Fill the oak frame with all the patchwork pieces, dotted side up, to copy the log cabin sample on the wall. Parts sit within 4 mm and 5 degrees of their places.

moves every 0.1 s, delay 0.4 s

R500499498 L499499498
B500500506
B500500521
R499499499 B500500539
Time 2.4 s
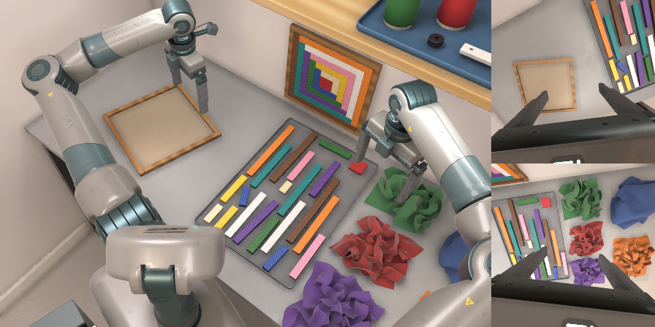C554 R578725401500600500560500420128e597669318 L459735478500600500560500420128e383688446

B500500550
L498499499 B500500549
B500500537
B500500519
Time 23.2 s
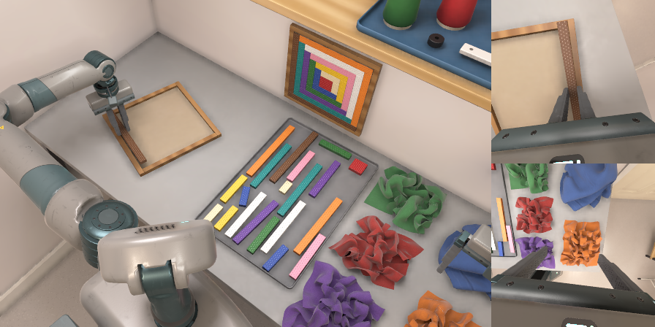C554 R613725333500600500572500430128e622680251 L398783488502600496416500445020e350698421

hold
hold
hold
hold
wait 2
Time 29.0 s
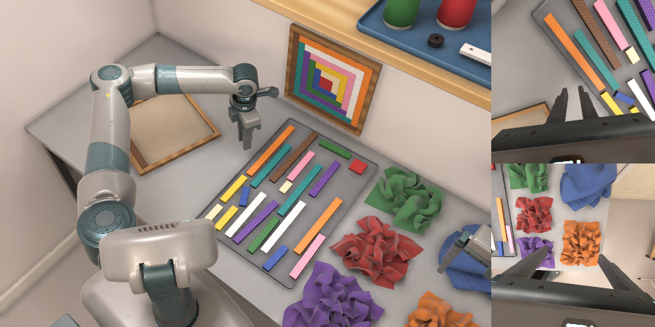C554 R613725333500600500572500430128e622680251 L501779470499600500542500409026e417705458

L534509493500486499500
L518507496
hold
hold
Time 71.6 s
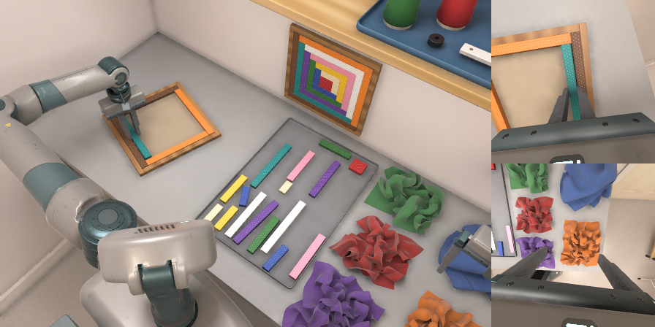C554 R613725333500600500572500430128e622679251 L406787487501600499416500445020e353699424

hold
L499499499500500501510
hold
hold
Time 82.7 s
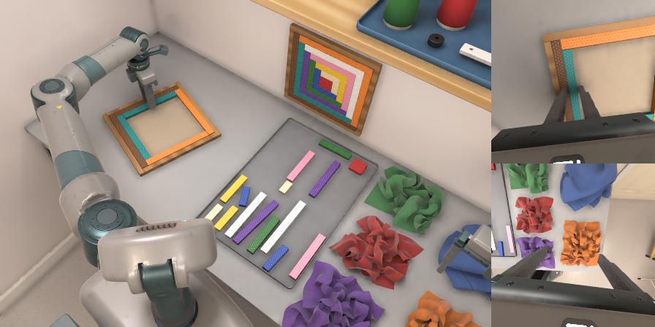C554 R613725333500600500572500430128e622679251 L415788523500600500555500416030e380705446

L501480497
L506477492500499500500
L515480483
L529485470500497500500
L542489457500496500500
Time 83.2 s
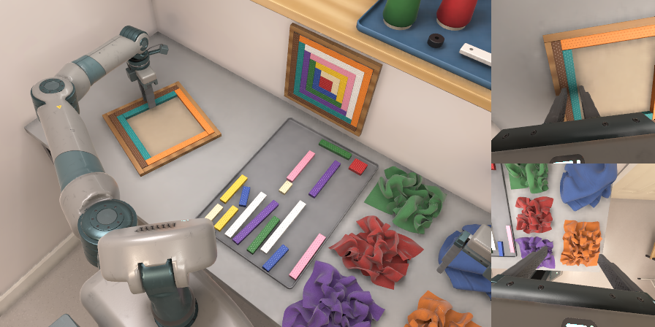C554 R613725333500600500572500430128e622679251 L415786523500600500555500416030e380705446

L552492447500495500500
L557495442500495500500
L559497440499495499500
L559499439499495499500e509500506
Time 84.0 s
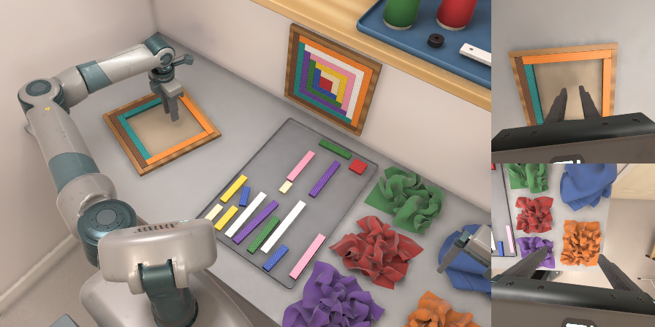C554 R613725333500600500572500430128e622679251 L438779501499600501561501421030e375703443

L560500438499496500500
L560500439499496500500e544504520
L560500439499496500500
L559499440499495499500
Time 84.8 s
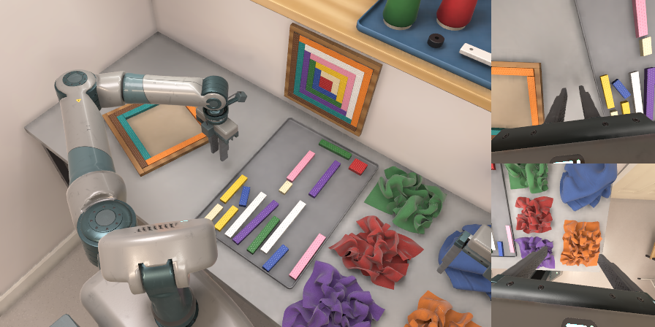C554 R613725333500600500572500430128e622679251 L480779458499600501570501428030e394704452

L559499440499495500500e579504505
L558499441500495499500
L554502444500496499500
L549505449500496499500
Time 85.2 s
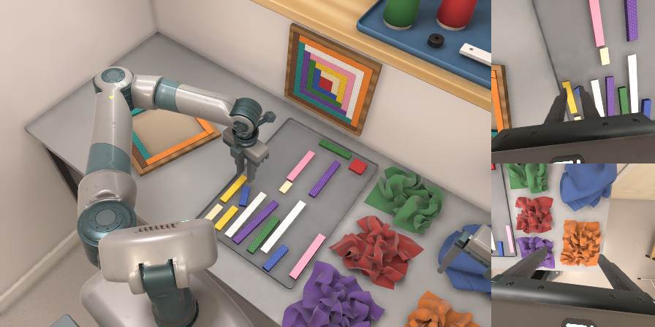C554 R613725333500600500572500430128e622679251 L501779438499600501574501433030e415707458

L538509460
L526509472499498499500
L513507485
L505503493
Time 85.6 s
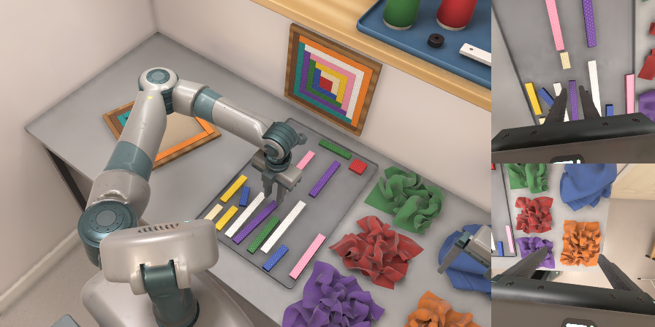C554 R613725333500600500572500430128e621679251 L518779421499600501577501437030e442709458

hold
hold
hold
hold
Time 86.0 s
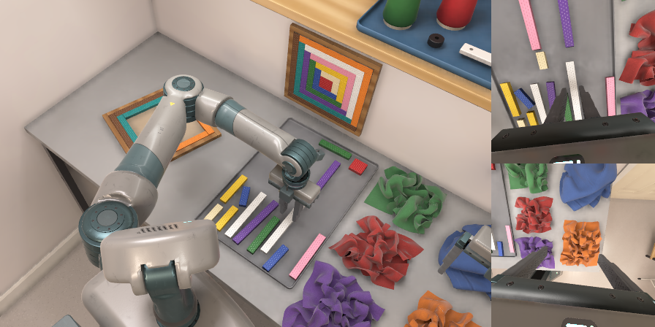C554 R613725332500600500572500430128e621679251 L529782409500600500579500439030e458712455

hold
L498499501
L498500502
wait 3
L499508500
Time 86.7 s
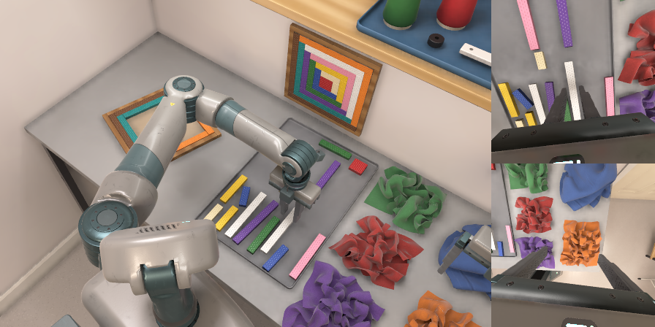C554 R613725332500600500572500430128e621679251 L529782409500600500579500439030e458713455

L499516500
L499519500
L499516500
hold
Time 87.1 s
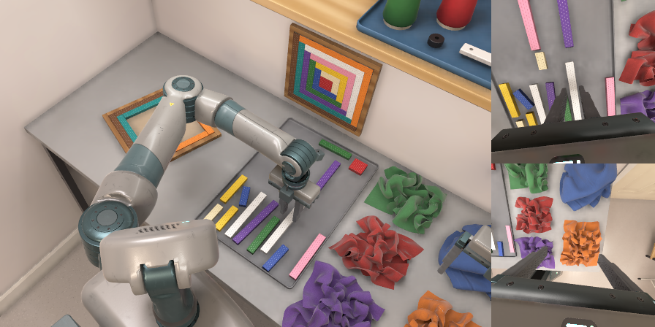C554 R613725332500600500572500430128e621679251 L529782410500600500579500439030e457713455

hold
hold
hold
L499500500500500500469
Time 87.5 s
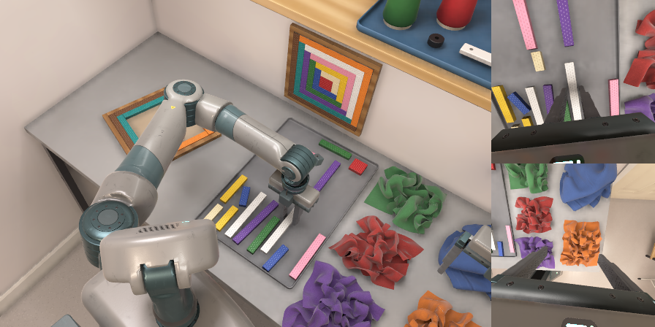C554 R613725332500600500572500430128e621679251 L529788410500600500579500439030e457716455

hold
hold
hold
L499494500e503492500
L499482500e502488501
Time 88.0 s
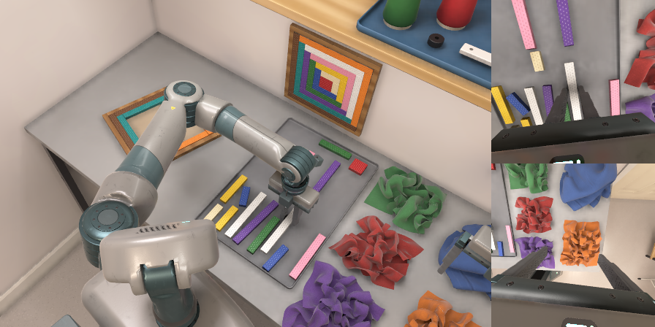C554 R613725332500600500572500430128e621679251 L529789410500600500579500439021e457717455

L496474503500502500500e498481503
L491472510500507500500e488484505
L481477522500515500500e475484507
L470482537501523499500
L459488549501530499500
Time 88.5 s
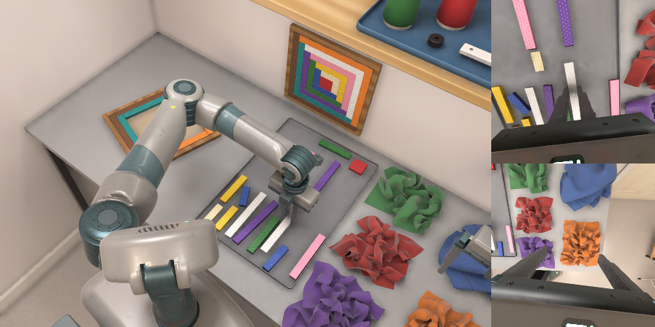C554 R613725333500600500572500430128e621679251 L529787410500600500579500439020e458715455

L453492556501533499500
L451495559501534500500
L451497560501533500500
L451498560501534499500e435493495
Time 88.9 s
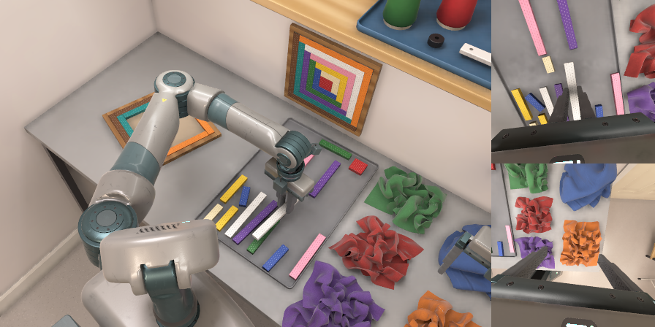C554 R613725332500600500572500430128e621679251 L526780414500600500572500431020e450709457

Re501502503 L451499560501534499500e438492493
L451499560501534499500
L451500560501534499500
L451498560500534499500
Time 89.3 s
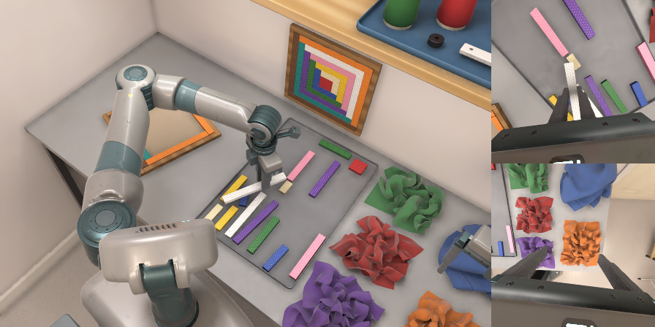C554 R613725333500600500572500430128e621679251 L509777435502600500537500407020e426707459

L451499560500534499500
L451499559501534499500
L451499559501534499500
L451498559501534499500e479496492
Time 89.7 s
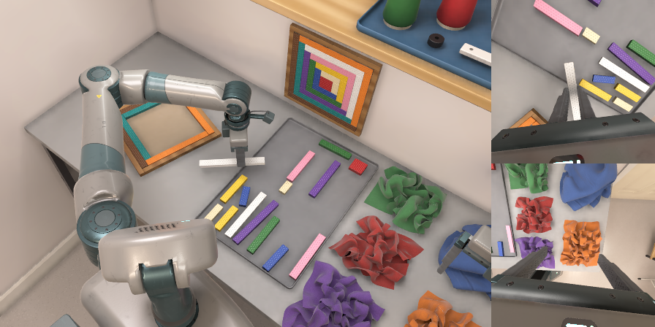C554 R613725333500600500572500430128e622679251 L493777456503600500498500400020e405704456

L451498560500534500500e486497494
L453501558501533499500e492497497
L456505553501532500500
L463509544501527500500
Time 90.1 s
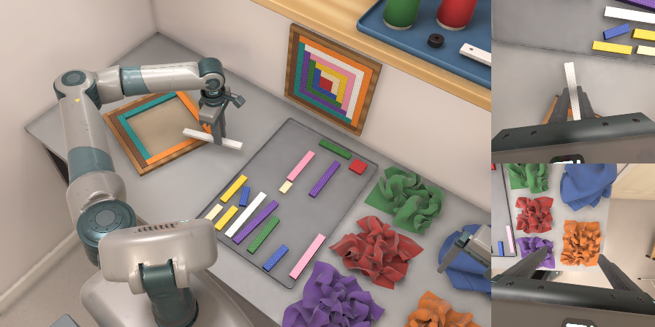C554 R613725333500600500572500430128e622679251 L476777476504600498460500409020e392704452

L472511533501520500500
L482510520501512500500
L492506509
hold
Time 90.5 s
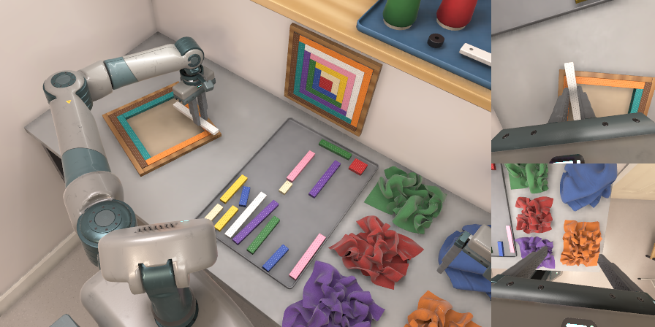C554 R613725333500600500572500430128e622679251 L462777494504600495431499427020e388703450

hold
L500499499
hold
hold
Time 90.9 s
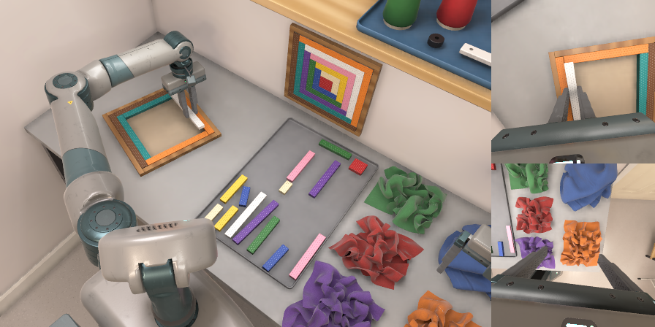C554 R613725333500600500572500430128e622679251 L452781505504600495417500444020e388704450

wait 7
L501498498
hold
hold
L500498498
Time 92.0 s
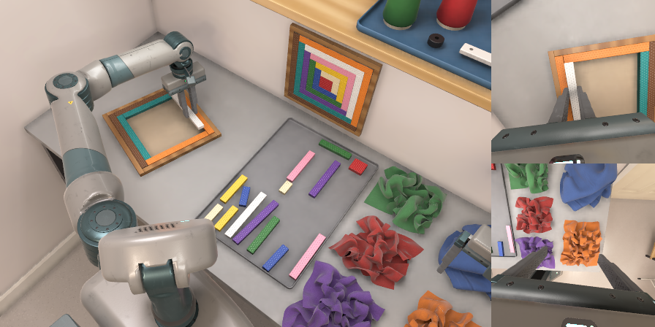C554 R613725333500600500572500430128e622679251 L452782505503600495416500445020e388704450

hold
hold
hold
hold
hold
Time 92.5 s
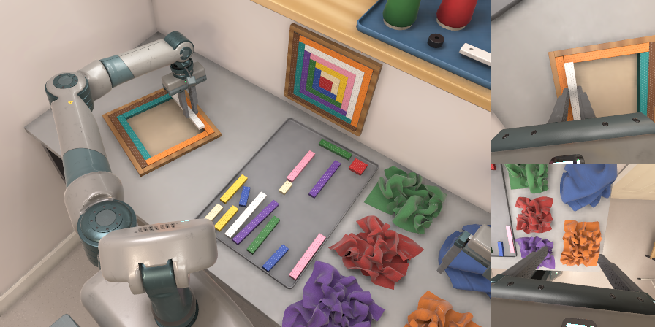C554 R613725333500600500572500430128e622679251 L453782505503600495416500445020e388704450

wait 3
L500507500
L499514500
L499514501
L498507502
L499502502501500500500
L499501500502500501500
L500503499503500502500
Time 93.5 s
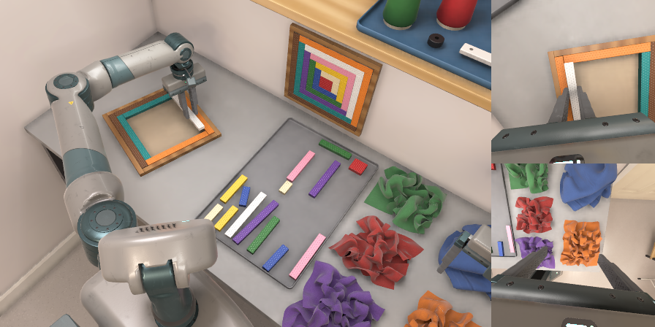C554 R613725333500600500572500430128e622679251 L452784505503600495416500445020e389705450

L500504499505500503500
L501504500504500503500
L503502500
hold
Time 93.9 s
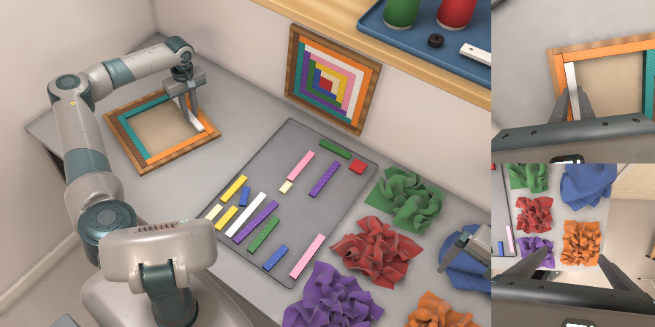C554 R613725333500600500572500430128e622679251 L452786506503600496416500445020e389706450

hold
hold
L500498499500500500510
L500498499500500500506
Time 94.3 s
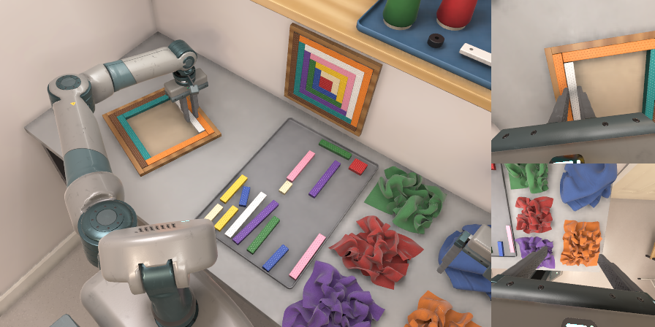C554 R613725333500600500572500430128e622679251 L452788506500600500417500445020e389706450

hold
hold
L500497499
L500489499
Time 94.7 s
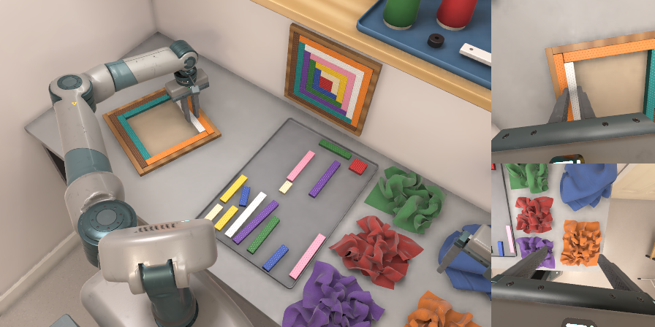C554 R613725333500600500572500430128e622679251 L453788506500600500416500445024e390706450

L500481498500499500500
L503477491500494500500
L508480482500488500500
L516485467500478500500e495494498
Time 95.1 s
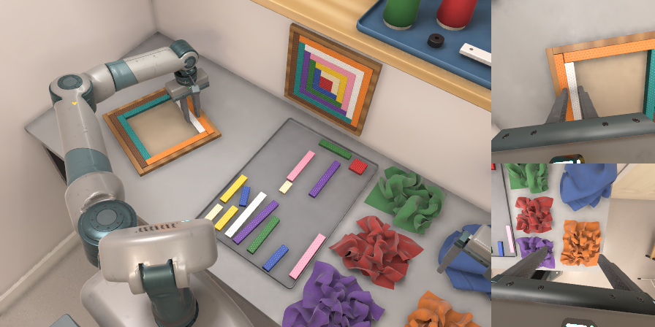C554 R613725333500600500572500430128e622679251 L453788506500600500416500445026e390706450

L523489453500470500500e495494498
L527493442500464500500
L530495436500462500500
L531497434500462500500
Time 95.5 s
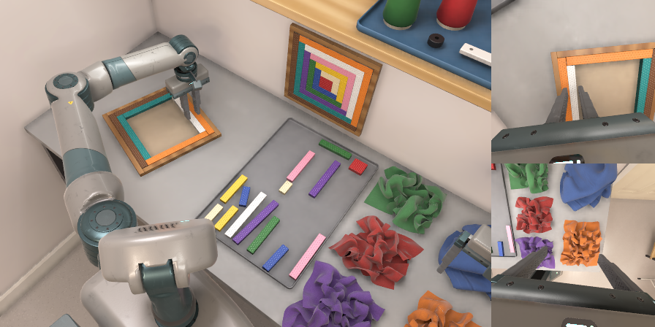C554 R613725333500600500572500430128e622679251 L454782504500600500420500441026e388704450

L532498433499462500500
L532499433499462499500
L532500433499462499500e519502508
L531500433499462500500e525502510
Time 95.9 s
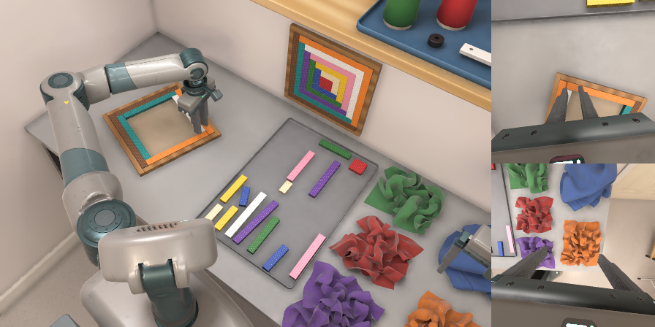C554 R613725333500600500572500430128e622679251 L462779487500600501447501415026e386703449

L532499433499462500500e531502512
L532499433499462500500e536503513
L532499433499462500500
L532500433499462499500
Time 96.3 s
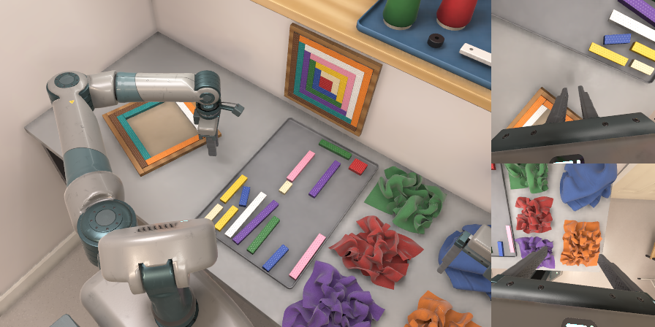C554 R613725333500600500572500430128e622679251 L473779465500600501489501401026e389704450

L531500434499462499500
L529503438499463499500
L526505444499466500500
L521509456499474500500
